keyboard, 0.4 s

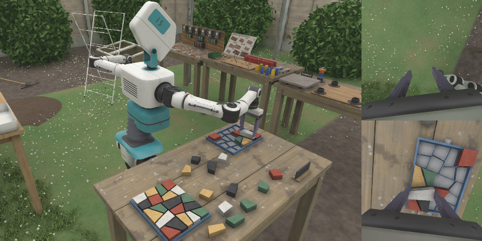R 416 802 1384, 0 100 0, -68 0 73, 81. L -410 803 2064, 0 100 1, 91 0 -42, 68. Base. Camera 873, 1 47 88, 100 -1 0

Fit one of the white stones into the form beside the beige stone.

R> f22 w1 x10
